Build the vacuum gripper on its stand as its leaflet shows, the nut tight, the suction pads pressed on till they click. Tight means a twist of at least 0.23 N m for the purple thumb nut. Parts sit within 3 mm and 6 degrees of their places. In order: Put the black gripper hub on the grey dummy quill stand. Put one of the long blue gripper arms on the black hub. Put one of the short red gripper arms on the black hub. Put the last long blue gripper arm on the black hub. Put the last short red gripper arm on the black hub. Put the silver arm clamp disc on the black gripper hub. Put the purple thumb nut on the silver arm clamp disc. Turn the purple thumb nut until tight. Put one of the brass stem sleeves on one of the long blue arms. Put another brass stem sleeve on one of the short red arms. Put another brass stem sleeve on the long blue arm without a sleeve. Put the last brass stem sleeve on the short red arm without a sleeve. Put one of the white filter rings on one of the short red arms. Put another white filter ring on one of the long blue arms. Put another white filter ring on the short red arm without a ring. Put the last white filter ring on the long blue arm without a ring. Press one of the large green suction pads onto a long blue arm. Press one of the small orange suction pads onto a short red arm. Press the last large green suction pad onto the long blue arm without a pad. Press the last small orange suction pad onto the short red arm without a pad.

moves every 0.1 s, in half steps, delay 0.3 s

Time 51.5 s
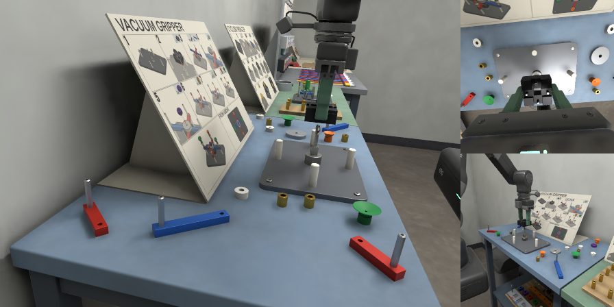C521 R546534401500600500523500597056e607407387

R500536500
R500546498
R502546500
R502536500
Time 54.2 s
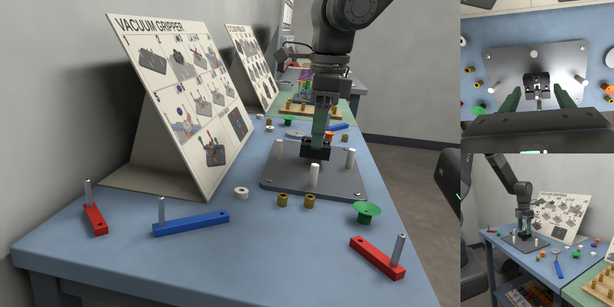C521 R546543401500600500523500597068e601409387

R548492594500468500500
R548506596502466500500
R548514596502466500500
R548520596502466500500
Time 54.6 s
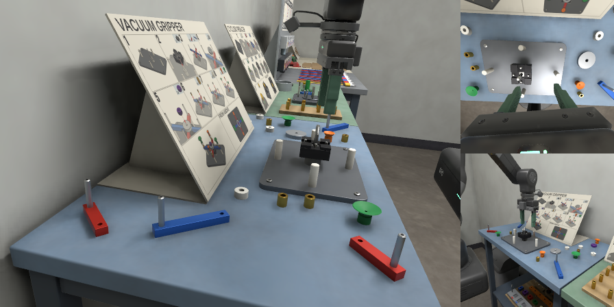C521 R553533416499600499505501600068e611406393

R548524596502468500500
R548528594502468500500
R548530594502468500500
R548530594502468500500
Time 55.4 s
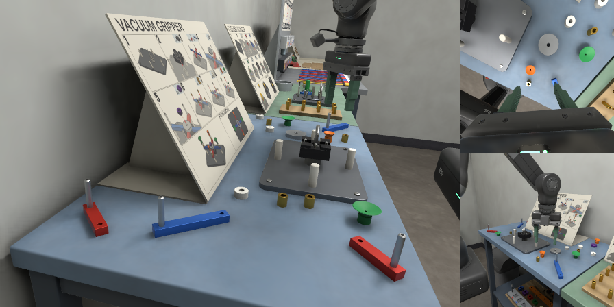C521 R573542456499600499458501591068e608410414

R525530550502482500500
R514532528502490500500
R506530509502496500500
R502522502
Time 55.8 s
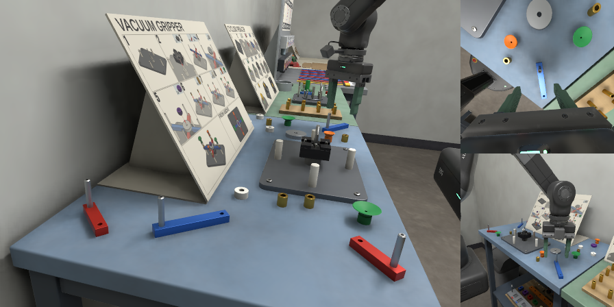C521 R580548470500600499442501582068e606414424

R502512500
hold
hold
hold
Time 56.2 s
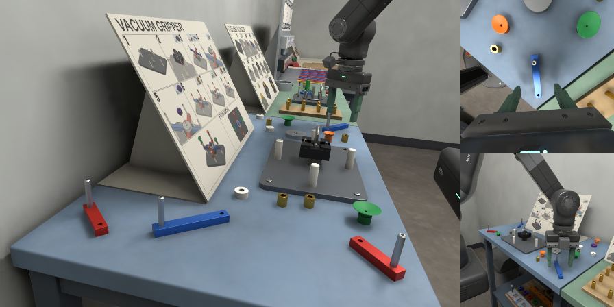C521 R582554474500600500438500579068e603417430

hold
hold
R499498494
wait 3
R500508500500498500460
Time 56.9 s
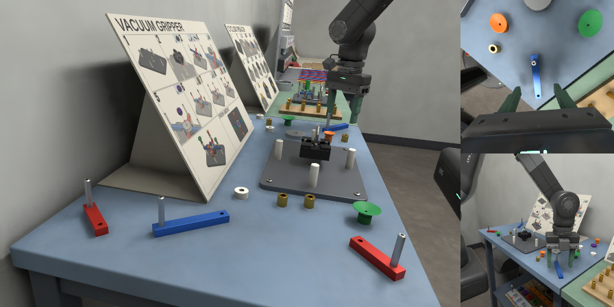C521 R582555474500600500439500579068e603417430

R500516500
R500522498
R502524498
R502520498
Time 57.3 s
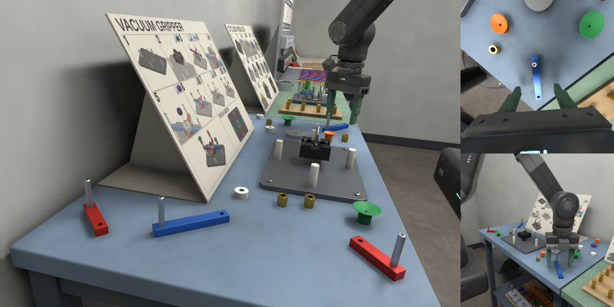C521 R582556474500600500438500578068e602418431

R502514498
hold
hold
hold
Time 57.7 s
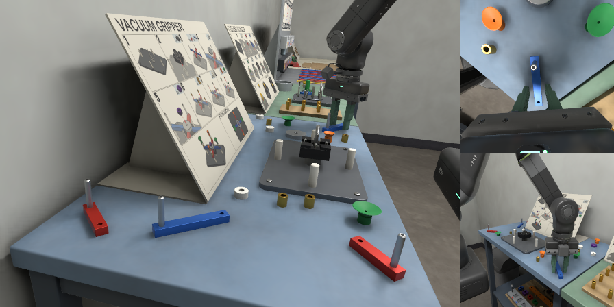C521 R582561474500600500438500578028e599420433

R500498500500500500481
hold
hold
hold
hold
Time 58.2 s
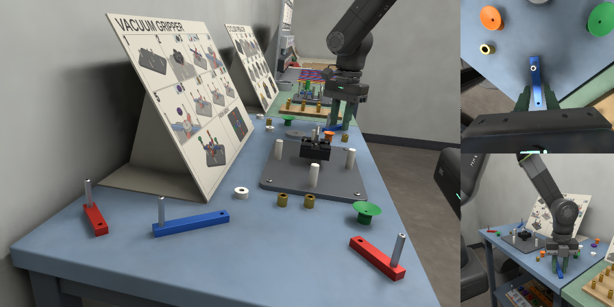C521 R582561474500600500438500578016e599421433

R502500498500500500493
R502494498
R501482496502502500500
R495470485502516500500
R484462467500536500500
R475462450500556500500
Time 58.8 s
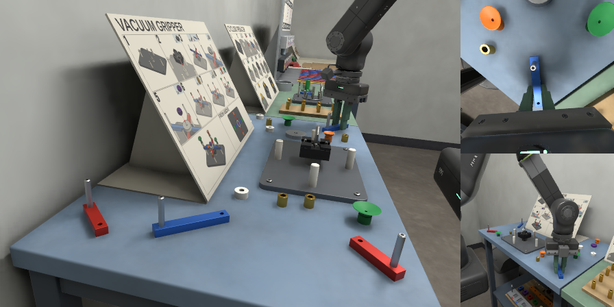C521 R582560474500600499438500578015e600420432

R468468438500570500500
R464474430498576500500
R464478430498578502500
R464480430500580502500
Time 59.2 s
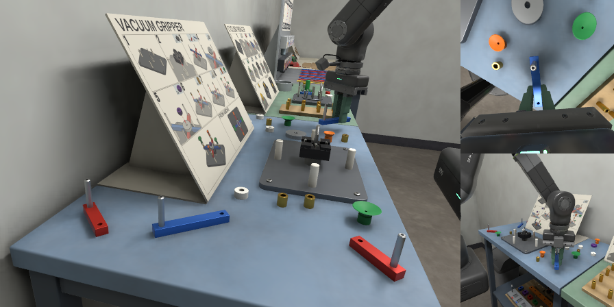C521 R579554468500600500459500591015e601416425

R464482430500580500500
R464482428498580500500
R464484430498580500500
R464486430498580500500
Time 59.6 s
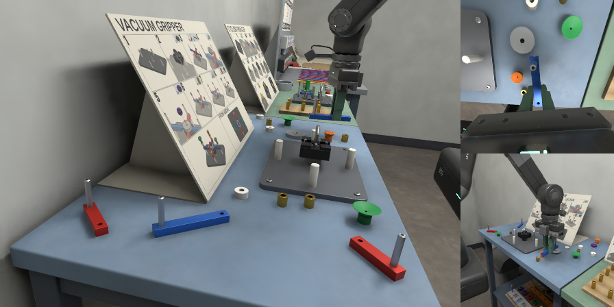C521 R570549452500600501522499598015e602412412

R464486430500580502500
R464486430500578502500
R464486430498578500500
R465490436498574500500
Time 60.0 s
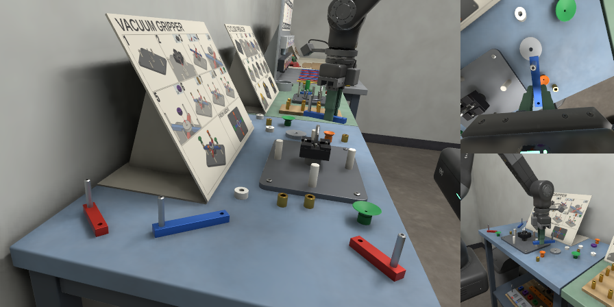C521 R562546437501600500572499569015e602410403

R469492441500568500500
R474492448500560502500
R478494456498552502500
R482496465498544500500
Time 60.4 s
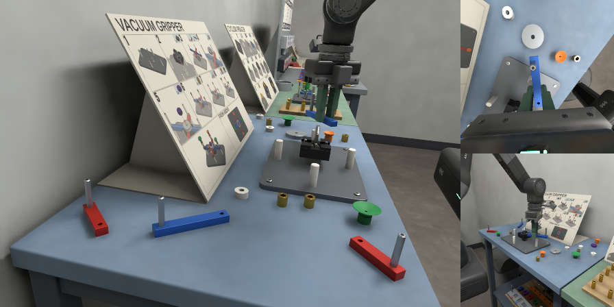C521 R554543423500600500598499520015e601410396

R486500472500534500500
R491502479500524500500
R498506490
R500506498
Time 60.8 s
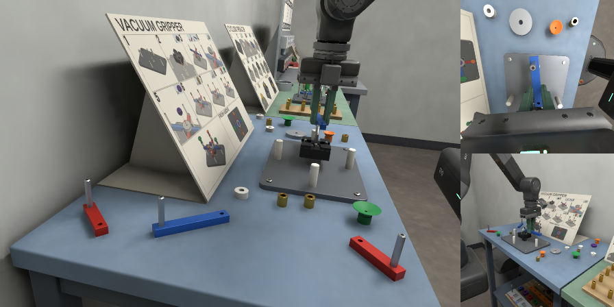C521 R550542415500600500599500487015e600410393

hold
R502500500
hold
R502498500500502500500
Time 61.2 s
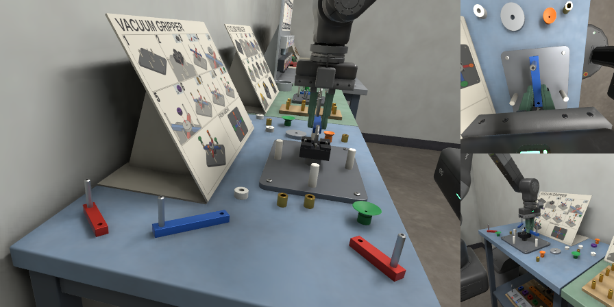C521 R548544412500600500597500477015e599410392

hold
hold
R502504502
R504510501
R502512502
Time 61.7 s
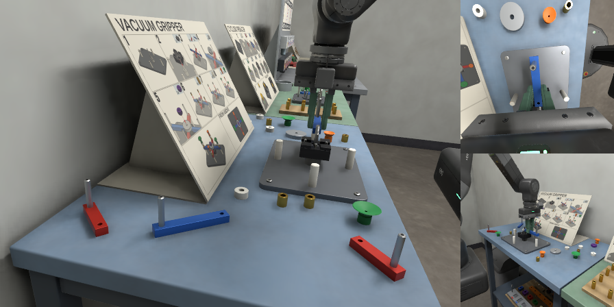C521 R548544412500600500597500476015e599410392

R502510500
R502510500
R502510500
R500510500
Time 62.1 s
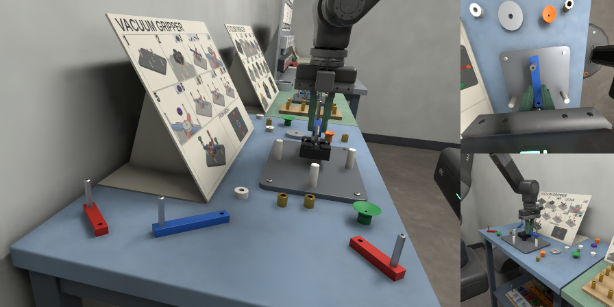C521 R548546412500600500597500476015e597411392

R500508500500500502500
hold
hold
hold
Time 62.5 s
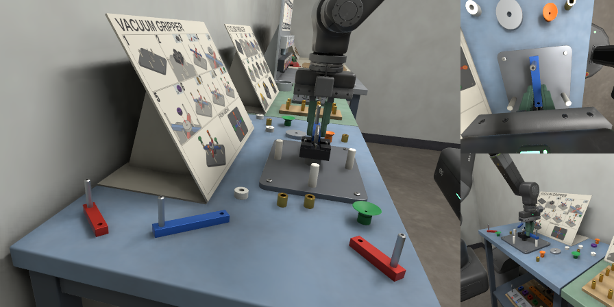C521 R548548412500600500597500476015e595412392

R502500500500500500514
R502500500500500500513
hold
hold
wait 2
